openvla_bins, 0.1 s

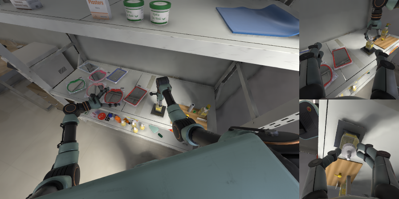R 83 27 843, 0 59 81, -4 -81 59, 38, tips 0 -28 146, 12 27 147, -12 27 147. L -256 -19 695, 74 -36 57, 61 71 -35, 126, tips 0 75 145, 12 -74 147, -12 -74 147. Base. Camera 833, 0 -59 -81

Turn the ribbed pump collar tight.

128 128 128 128 104 95 76 128 128 128 128 128 128 128 128 128 128 128 128 128 128 128 255 128 128 128 128 128 128 128 128 128 128 128 128
